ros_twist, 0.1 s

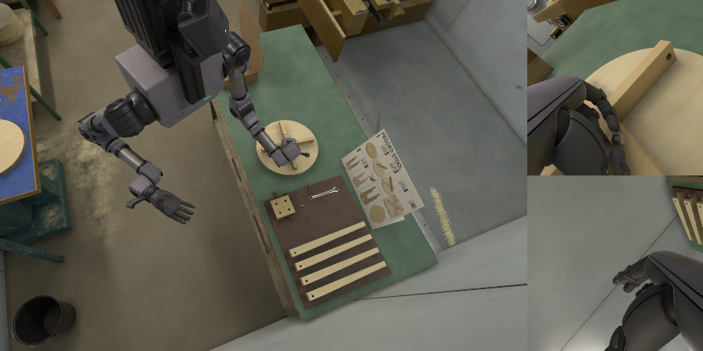R 310 -285 1374, 54 17 83, 81 18 -56, 96, tips 15 -12 123, 26 105 124, 5 106 125, -16 106 122, -40 102 103. L 287 388 927, 1 0 -100, 71 -71 1, 8, tips 16 -30 109, 22 -62 110, 5 -43 74, -11 -40 66, -27 -38 60. Base. Camera 717 -311 2409, -26 31 -92, 67 74 5

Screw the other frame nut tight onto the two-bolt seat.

right_twist: {linear: {x: 0.000, y: 0.000, z: 0.000}, angular: {x: 0.00, y: 0.00, z: 0.00}}
right_gripper: {position: 0.096}
right_thumb: {thumb_x: 0.000, thumb_y: 0.000, thumb_z: 0.000}
right_index: {index_x: 0.000, index_y: 0.000, index_z: 0.000}
right_middle: {middle_x: 0.000, middle_y: 0.000, middle_z: 0.000}
right_ring: {ring_x: 0.000, ring_y: 0.000, ring_z: 0.000}
right_little: {little_x: 0.000, little_y: 0.000, little_z: 0.000}
left_twist: {linear: {x: -0.006, y: 0.005, z: -0.001}, angular: {x: -0.03, y: 0.03, z: 0.33}}
left_gripper: {position: 0.008}
left_thumb: {thumb_x: 0.000, thumb_y: 0.000, thumb_z: 0.000}
left_index: {index_x: 0.000, index_y: 0.000, index_z: 0.000}
left_middle: {middle_x: 0.000, middle_y: 0.000, middle_z: 0.000}
left_ring: {ring_x: 0.000, ring_y: 0.000, ring_z: 0.000}
left_little: {little_x: 0.000, little_y: 0.000, little_z: 0.000}
cmd_vel: {linear: {x: 0.000, y: 0.000}, angular: {z: 0.00}}
